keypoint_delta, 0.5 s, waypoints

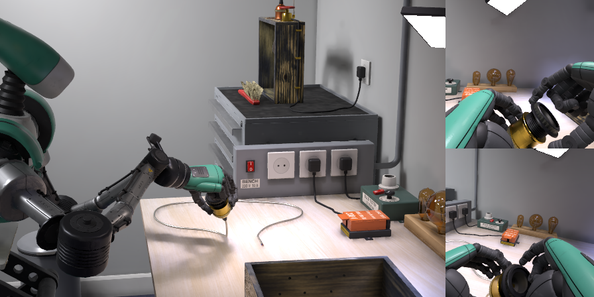R -17 533 1701, 23 79 57, 94 -34 9, 43, tips 15 7 124, 15 87 125, 6 43 74, -10 40 66, -22 39 59. L -9 565 1730, 39 57 -72, -90 39 -18, 40, tips 16 -19 124, 21 -73 126, 4 -76 125, -12 -68 122, -28 -70 109. Camera 1455, 0 24 97, 100 0 0

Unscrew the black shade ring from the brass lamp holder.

R499499501499485520502517474t500499500i500500500m500500500r500501499l501500500 L500500500514494503487505498t502480496i499513496m500506499l500500500
